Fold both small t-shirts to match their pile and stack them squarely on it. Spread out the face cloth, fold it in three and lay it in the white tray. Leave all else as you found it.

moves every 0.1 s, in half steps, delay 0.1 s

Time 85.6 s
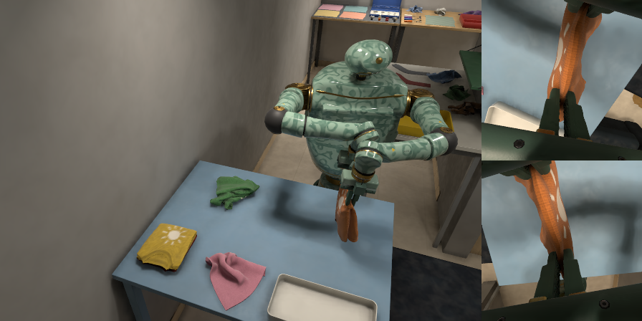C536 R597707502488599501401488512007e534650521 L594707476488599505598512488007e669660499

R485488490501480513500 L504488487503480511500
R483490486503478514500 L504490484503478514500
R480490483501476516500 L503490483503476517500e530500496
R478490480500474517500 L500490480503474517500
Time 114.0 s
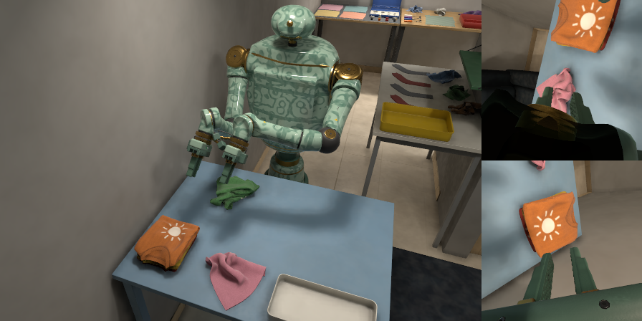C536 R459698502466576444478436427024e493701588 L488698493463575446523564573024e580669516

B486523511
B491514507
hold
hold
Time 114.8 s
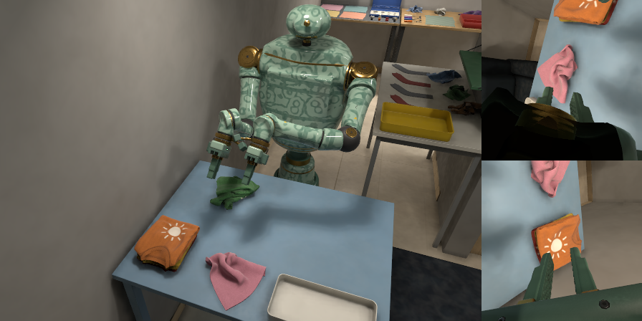C536 R475698500468576443480436426024e506701587 L504698492465575444520564574024e596669518

hold
R501502504 L501502504501500499500
R503504509501500499505 L504504507501500499505
R501508516503500497500 L504508513504500499500
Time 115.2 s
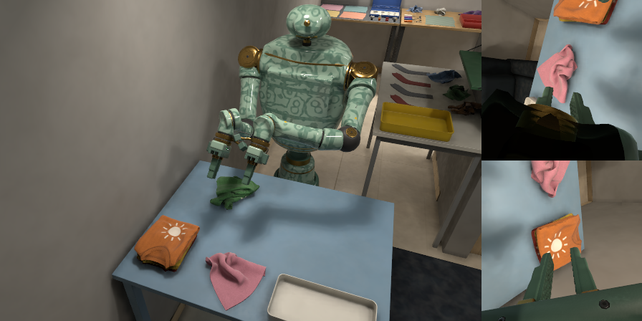C536 R475698500468576443480436426024e506701587 L504698492465576445520564574024e595669518

R501512521506500497509 L504512518507500496509
R504516527507500496500 L504516524510500493500
R504520533509500494507e507510513 L507518527510500493507
R504522538510500493500e507512516 L510522533511500492500
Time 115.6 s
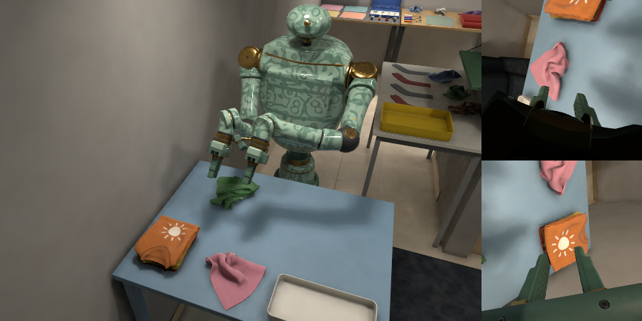C536 R475701506471579447478440423041e508703590 L505701497468580450523558578042e595670519

R504524541510502493508e513512516 L508526537513502490507
R507528544511502492500e511516520 L510528538516502490500
R507530547511500492509e504516521 L512530541517500489509
R505532551514500492500e513516521 L511532543517500489500
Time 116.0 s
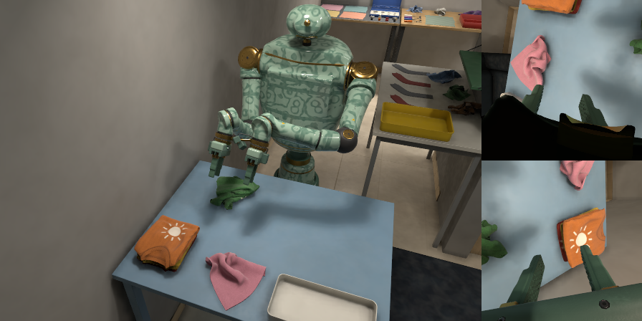C536 R476706514474584452475446419049e510706593 L507707504472586457527550583049e594672520

R505534554514500492508e515514521 L510532544517500489509
R507534552513500490500e513514524 L512534547518500487500
R505534554514502492509e503514525 L512534547518500487508
R505534554514502492500e497516528 L512534544517500489500
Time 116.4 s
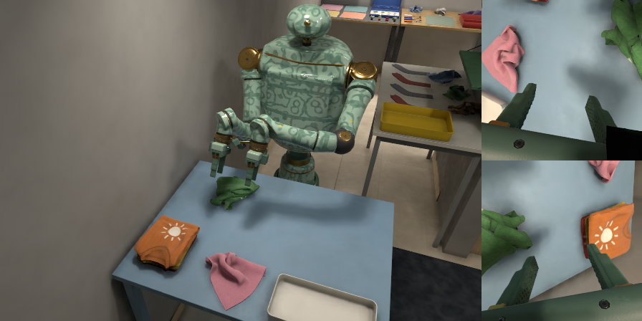C536 R477714525480590461472456415066e512709598 L509714513480593469530535589067e592674522

R505532548513500490500e498514527 L512530541517500489500
R503518528509500494500e477510522 L508518526
R501504510e449506522
Re432502522
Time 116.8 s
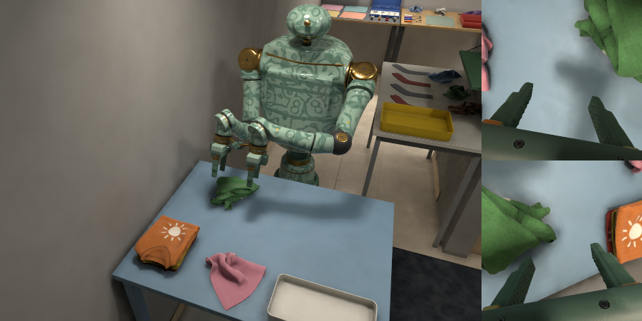C536 R478720534484594469469465411075e510713605 L512720521487597480532523592074e591677524

Re422496523
Re415490525
Re408482523
R499498499e404472522
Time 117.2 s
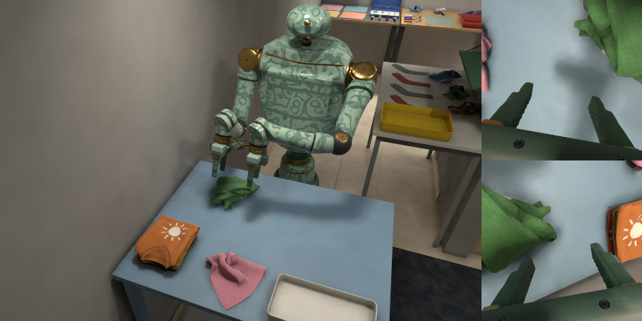C536 R478720535484594469469466411075e493712610 L512720521487597480532523592074e591677524

Re405462521
Re408452518
Re412446513 L500500503
R500502506500500497508e422446512 L500502506501500499508
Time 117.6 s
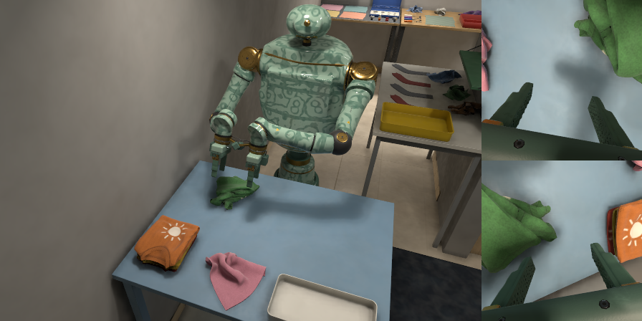C536 R478721534484594469470466411075e473704613 L512720521487597480532523592074e591677524

R501514524504502493500e443460522 L506514520509500494500
R504524541509502492508 L511526534514502492507
R499498501500500500500 L500498500500500500500
hold
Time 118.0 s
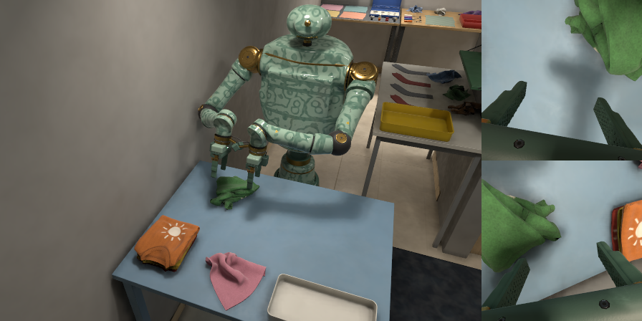C536 R478722536485594471469467411090e462697616 L513724525490598486534517593090e590678525

hold
R500500500
hold
hold
B498504500
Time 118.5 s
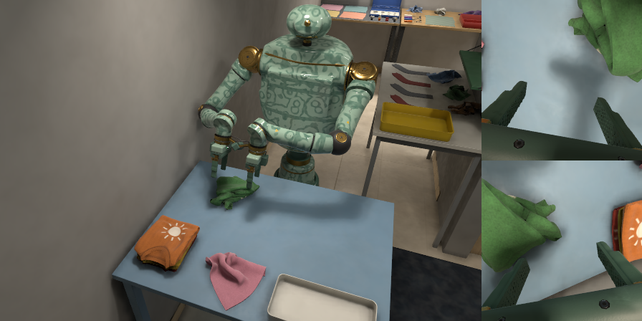C536 R478722536485595471469468411090e462697616 L512722523489598483533520592090e590677524

B494513500
L504498501499500501500 B489523500
L508496500 B485531499
B483536499
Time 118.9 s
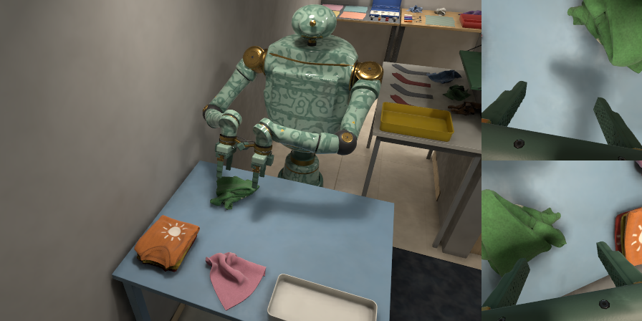C536 R488722537485595471469468411090e472697616 L522722523488598482533521592090e600677524

B482537500
B484534500
B487528499
B491518499
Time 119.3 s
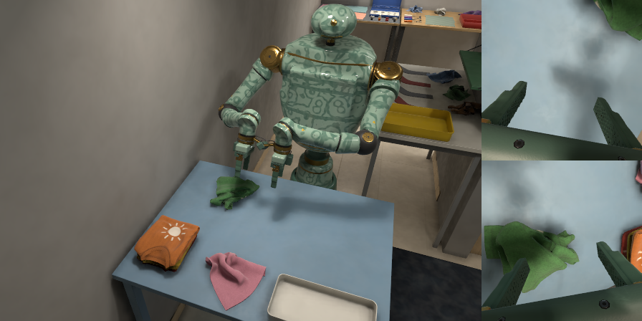C536 R503722537485595471469468411090e485697616 L537722523488598482533521592090e613677524

hold
hold
hold
hold
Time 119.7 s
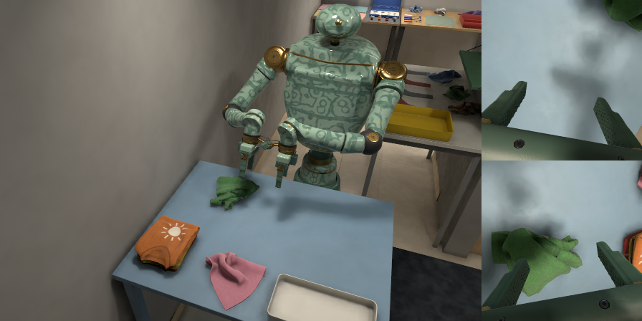C536 R506722537485595471468468411090e491697616 L540722524488598482533521592090e618677524

hold
hold
hold
R497502503501500499510
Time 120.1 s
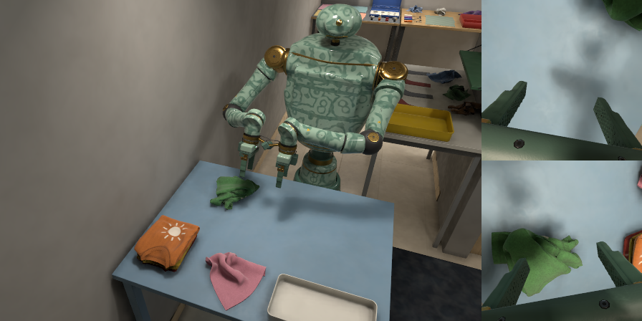C536 R506722537485595471468468411090e490697616 L540722524488598482533521592090e618677524

R494502506501500499511
R486506508503500497500
R479508513504500496500
R474512517506500494500
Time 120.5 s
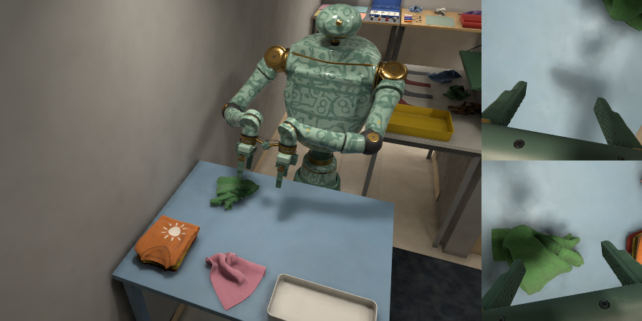C536 R504723538487595473468470410101e490696617 L540722523488598482533521592090e618677524

R469514520509500494500
R464516521509500494500
R460518522507500493504
R459520527509500492500
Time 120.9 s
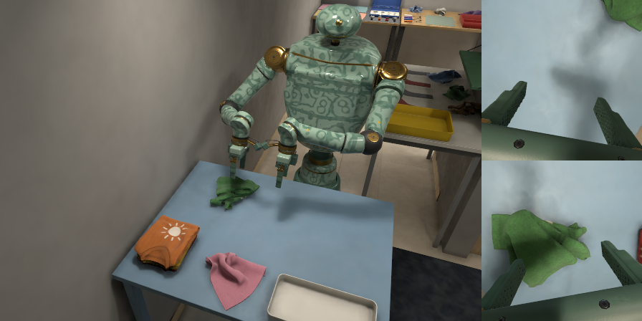C536 R496727542491597479467477409102e487695621 L540722523488598482533521592090e618677524

R457520528511500492500e490494518
R457518525511500492500e493496516
R457518525509500492503
R459520527509500492500
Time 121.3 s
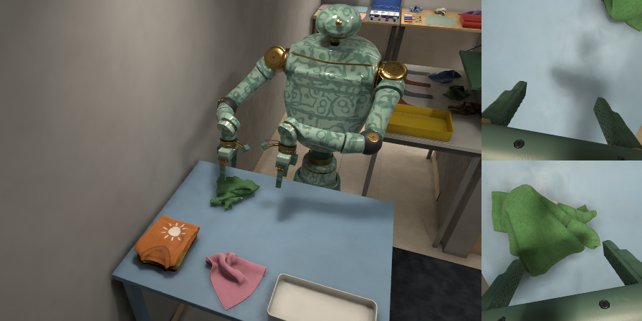C536 R487731548498599486466486407108e484694625 L540722523488598482533521592090e618677524

R460518525510500493500
R463516522510500493500
R467514518509500494500
R473512515506500494500
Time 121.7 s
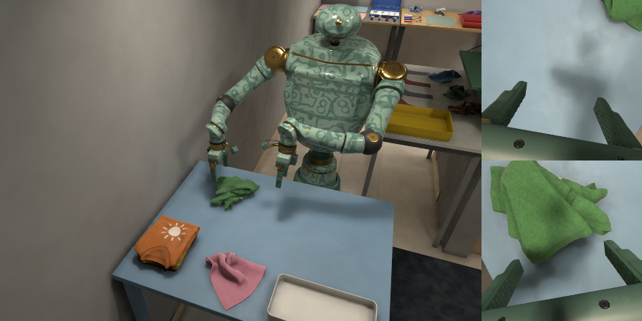C536 R478736553504600494465496406108e482692628 L540722523488598482533521592090e618677524

R477510514504500496500
R483508511504500499500
R490504507
hold
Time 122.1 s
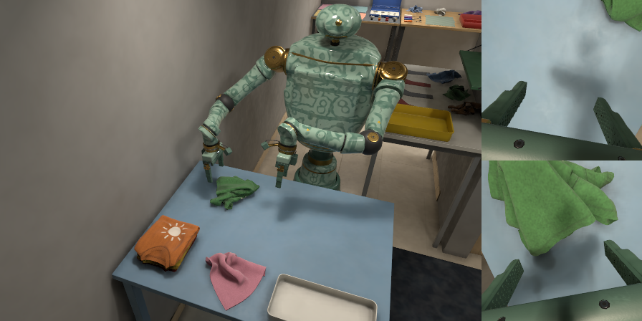C536 R473738555506600497465500406108e481691628 L540722523488598482533521592090e618677524

R500498503500500500500
R501498501
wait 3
R501500499
hold
hold
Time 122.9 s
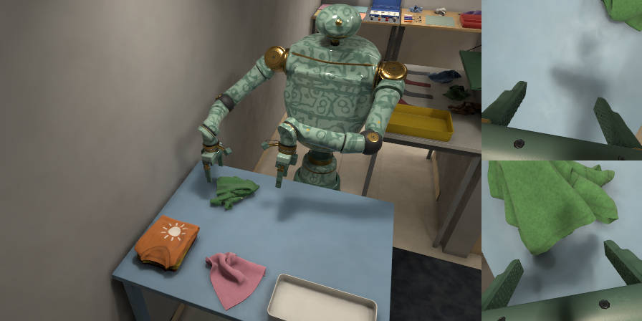C536 R473738555506600497465500406108e481691628 L540722524488598482533521592090e618677524

hold
R503502503
R506504509500500500489
R508508514501500501500
R513514518501500501480
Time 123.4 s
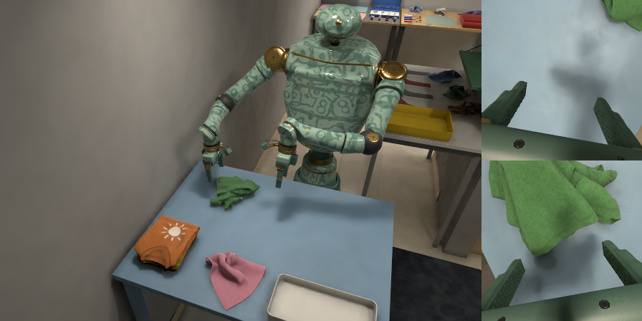C536 R474739556506600497465500406097e481691629 L540722523488598482533521592090e618677524

R517518523500500503500e510514521
R517520526501500504486
R518522527
R520522528503500503487
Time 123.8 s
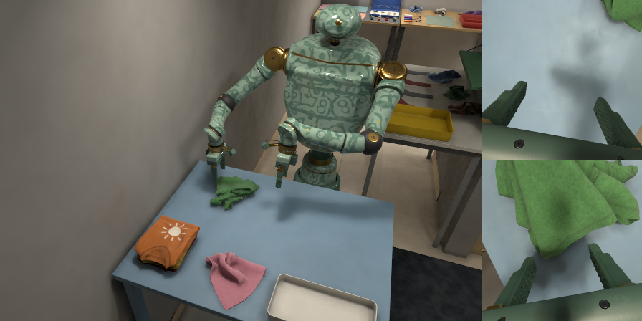C536 R477743561504600498465500406070e483693634 L540722524488598482533521592090e618677524

R520522528501500504500
R518520527501500504491
R515518524
R514516520501500501496
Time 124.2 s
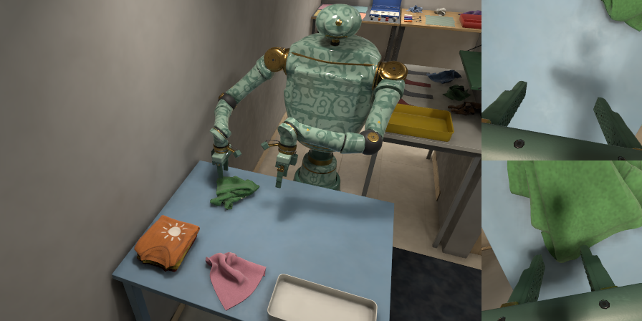C536 R481749568501600500465500406048e484695641 L540722524488598482533521592090e618677524

R511512514
R507506510
hold
R501500501
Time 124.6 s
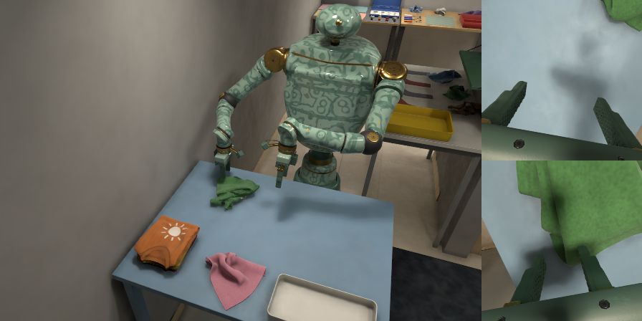C536 R483750570501600500465500406044e485695643 L540722524488598482533521592090e618677524

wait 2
R503502503500500500497
R504506507500500500492
R507512510
R507514513499500501494
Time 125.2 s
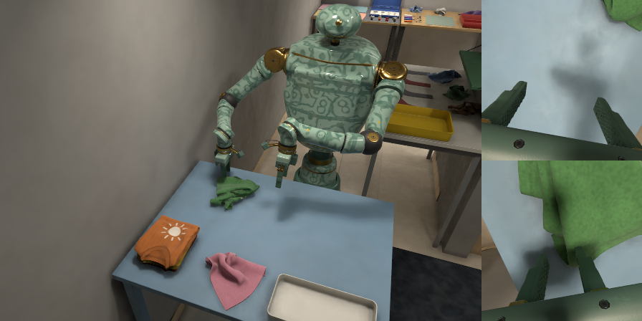C536 R483751571501600500465500406036e485695644 L540722523488598482533521592090e618677524

R510516513
R510518516
R508520511
R506518509
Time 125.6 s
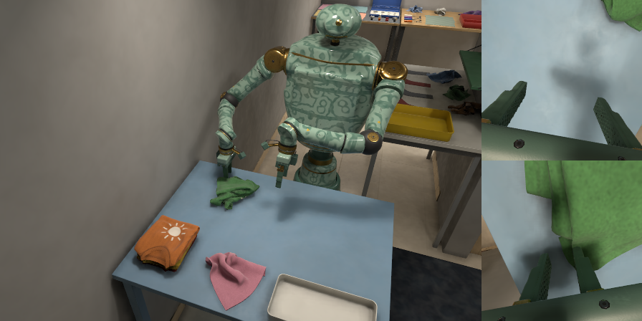C536 R485756574500600499465500406030e487697647 L540722524488598482533521592090e618677524

R503516503
R501514501501500501497e510512496
R501512499500500500497
R500508497500500500500
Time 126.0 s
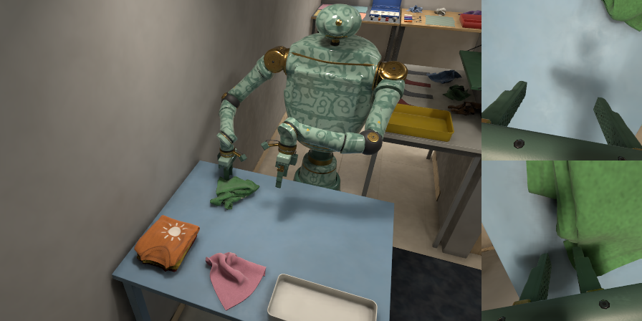C536 R486759575500600500465500406027e488698647 L540722524488598482533521592090e618677524

R497504494
R497502494
R497502491
R497500489
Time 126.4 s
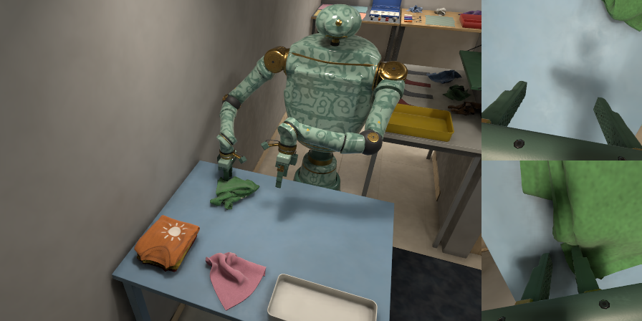C536 R485760573500600500465500406027e489699645 L540722523488598482533521592090e618677524

R497500489
R496500490
R497500491
R497500494
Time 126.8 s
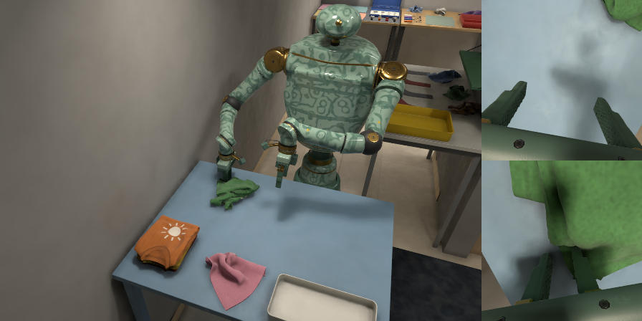C536 R485761571500600500465500406027e489700644 L540722523488598482533521592090e618677524

R499502499
R500504500
R500504500
R500506500
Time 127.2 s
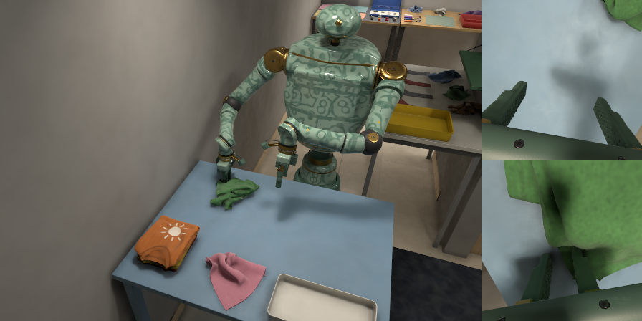C536 R484761570500600500465500406027e489700643 L540722524488598482533521592090e618677524

R500506500
R501506501
hold
hold
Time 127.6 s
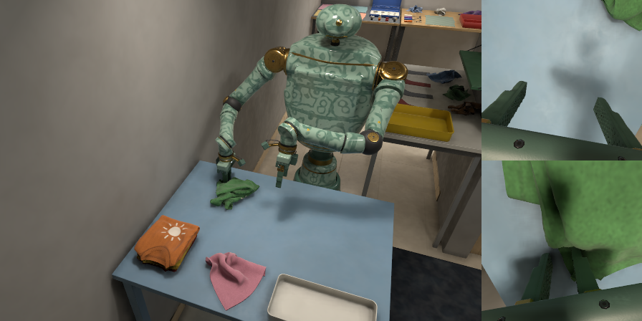C536 R484762570499600499465499406027e489700643 L540722524488598482533521592090e618677524

R500506497501500499497
R499506496501500499493
R499506496
R500506497501500499497
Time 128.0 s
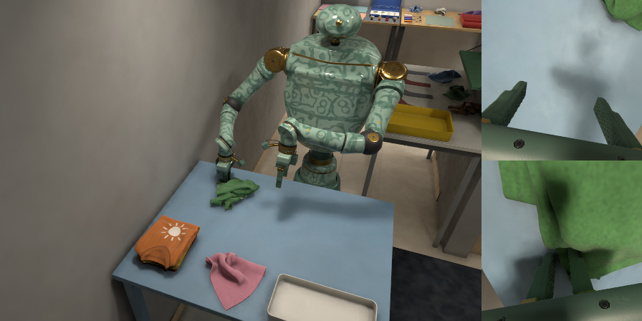C536 R484762570500600500465499406019e489700642 L540722524488598482533521592090e618677524

hold
R501506499501500499496
R500506497
R499506499501500499494
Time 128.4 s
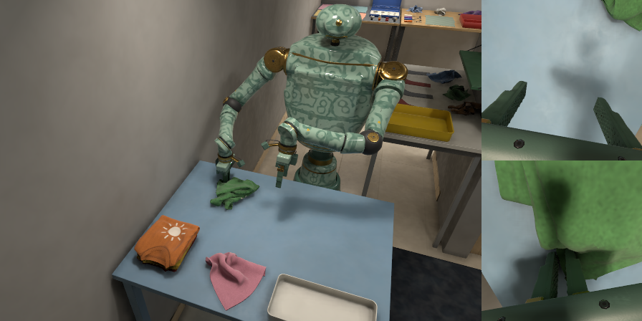C536 R484762569500600500465500406011e489700641 L540722524488598482533521592090e618677524

R500506497500500500494
R500506497
hold
hold
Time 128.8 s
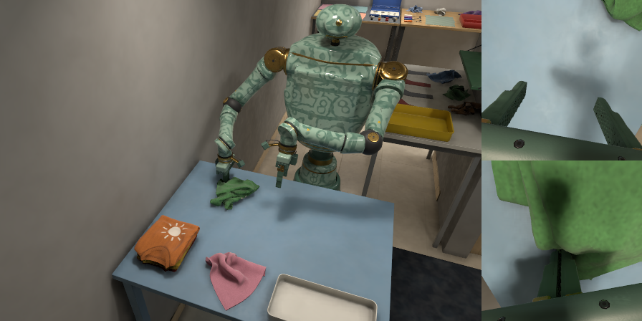C536 R483762568499600500465499406002e490700640 L540722524488598482533521592090e618677524

hold
R501502501 L501500499500500500509
R501498501 L504498499500500500506
R501490501 L506498497
R503480500497498500500 L510496496503500500494
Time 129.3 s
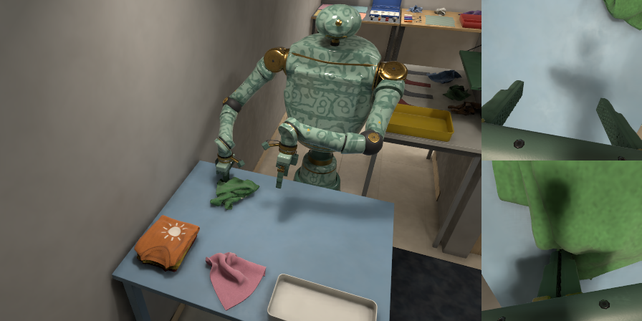C536 R484761568500600500465500406002e489700640 L541722523488598482533521592096e619677524

R503472500 L514494494
R504468501497500500500 L517494494501502501495
R503466500496500501500 L518496493501502501500
R504464501496500501500 L518496493503500500496
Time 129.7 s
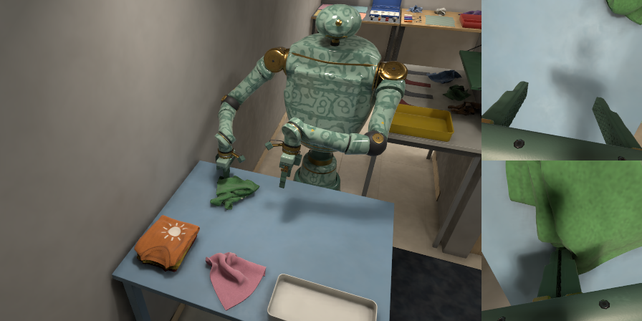C536 R484755568499600497465497406002e487698642 L544721522487598484534520592087e622677522

R503460500496500501500e494490508 L521494490503500500500
R504460499496500501500 L521494490503502503497
R506464500496500501500 L521496490
R504464499494500503500 L520496489501500501500
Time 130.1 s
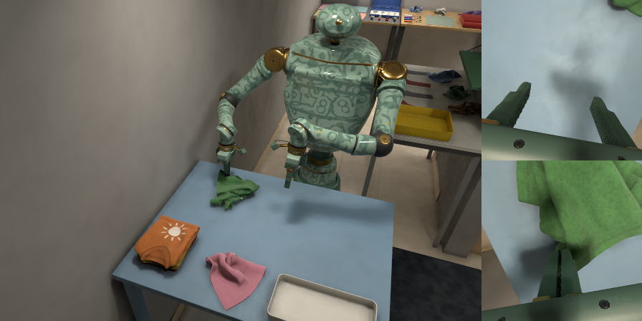C536 R485745568498600493466493406002e485695644 L549719520486598486534518592080e628677520

R504464496494500503500 L520494489503500503500
R509464492491500503500 L521496490503502503496
R511464489490500504500 L526496486501502504500
R514464486489500506500 L527496485503500506500
